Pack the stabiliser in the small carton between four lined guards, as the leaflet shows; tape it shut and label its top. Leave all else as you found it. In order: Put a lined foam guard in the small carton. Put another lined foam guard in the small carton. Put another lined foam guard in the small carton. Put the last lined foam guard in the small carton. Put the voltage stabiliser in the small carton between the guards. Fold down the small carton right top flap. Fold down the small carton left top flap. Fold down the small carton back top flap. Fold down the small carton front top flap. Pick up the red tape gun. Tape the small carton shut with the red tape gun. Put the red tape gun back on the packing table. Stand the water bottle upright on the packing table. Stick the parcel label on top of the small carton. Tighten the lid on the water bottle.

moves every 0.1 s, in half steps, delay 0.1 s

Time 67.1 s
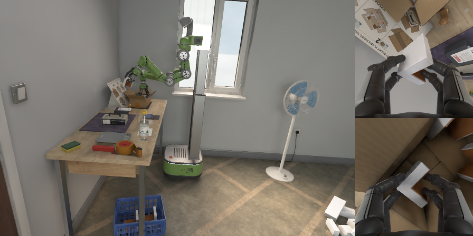C519 R412647826507599492425500434035t519475646i518526646m482526647r482473646e483588847 L384591756438579500553541426031t518522646i518475646m482477646r482525646e486587756

R488454478503500502500 Li499510497m499509497r499490497
R473466457508500503500i500503500m500503500r500498500 Li499510497m499509497r499490497
R461478442511500505500t500499500 Li499510497m499509497r499490497
R459488438511500505500t500499500 Li499510497m499509497r499490498
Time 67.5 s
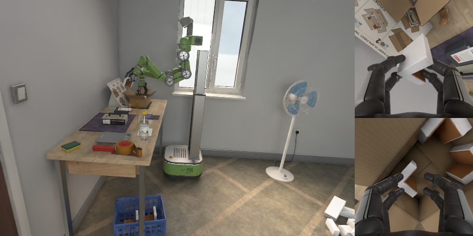C519 R407638818505600497425502434042t519471646i518529646m482529647r482470646e477583843 L385591756438579500553541426031t518522646i518475646m482477646r482525646e486587756

R464492444508500505500
R473492457507500504500
R486494477
hold
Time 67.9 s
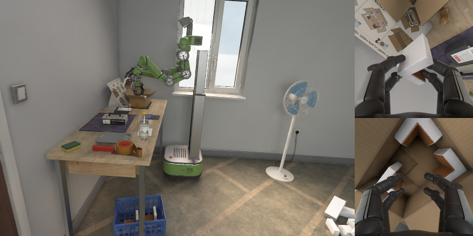C519 R401637809503600503425504434043t519471646i518530646m482530647r482470646e471579837 L384592756439579500553541426031t518522646i518475646m482477646r482525646e486587756

hold
hold
hold
R500500500 Li499510498m499509498r499490498
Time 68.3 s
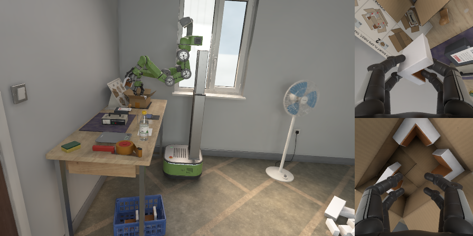C519 R401637809503600502425504434043t519471646i518530646m482530647r482470646e470579837 L385591756438579500553541426031t518522646i518475646m482477646r482525646e486587756

Rt500503502i500498501m500498501r500494501 Li499510498m499509498r499490498
Li499510497m499509497r499490497
Rr500494501 Li499510498m499509497r499491498
R503498502t499505501i500498501m500498501r500494501 Li499510498m499509497r499491498
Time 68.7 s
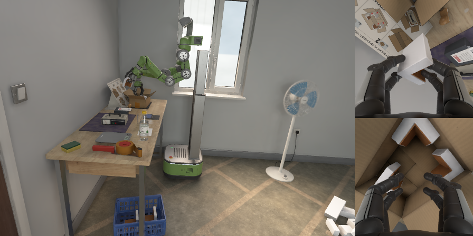C519 R400637809503600502425504434039t519473648i518528647m482528648r482466647e470579836 L384591756439579500553541426031t518522646i518475646m482477646r482524646e486587756

Rt499506500i500498501m500498501r500494500 Li499510498m499509497r499491498
Rt500506500i500497501m500497501r500494501 Li499510498m499509497r499491498
Rt500507499i500497500m500496500r500494500 Li499510497m499509497r499490497
Rt500507499i500496500m500496500r500494500 Li499510497m499509497r499490497
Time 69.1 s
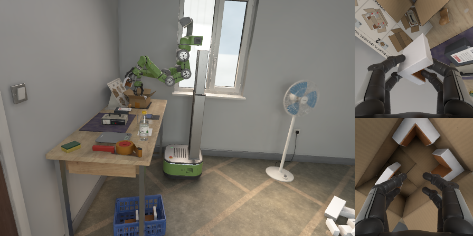C519 R400637809503600502425504434029t518480648i518526648m482525649r482458648e470579837 L385591756438579500553541426031t518522646i518475647m482477646r482524646e486587756

Rt500507499i500496500m500495500r500494500 Li499510497m499509497r499491497
Rt500506499i500496500m500495500r500494500 Li499510498m499509497r499491498
Ri500496499m500495499r500494499 Li499510497m499509497r499490498
Ri500495499m500495499r500494499 Li499510497m499509497r499490498
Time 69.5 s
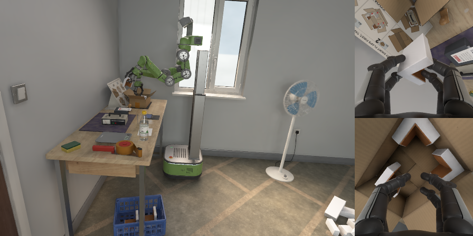C519 R400637809503600502425504434017t518488647i518521648m482520648r482451648e470579837 L385591756438579500553541426031t518522646i518475646m482477646r482525646e486587756

Rm500495499r500494500 Li499510497m499509497r499490498
R502510501i500496500m500496499r500494499e497510498 Li499510498m499509497r499490498
R502532501i500496500m500496499r500494499e497520498 Li499510498m499509497r499490498e500496500
R502552501i500496500m500496499r500494499 Li499510497m499509497r499490497
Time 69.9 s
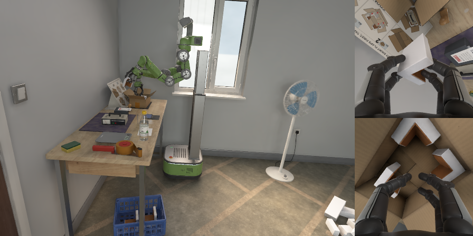C519 R400639809503600502425504434012t518489647i518517648m482515647r482445647e470580837 L385592756438579500553541426031t518522646i518475646m482477646r482525646e486587756

R502560501502500501500i500496499 Li499510497m499509497r499491497
R507562504503500499500i500496499m500497500r500497500 Li499510497m499509497r499491497
R514552511502500497500 Li499510497m499509497r499491498
R522534518506500494500m500499500 Li499510497m499509497r499490498
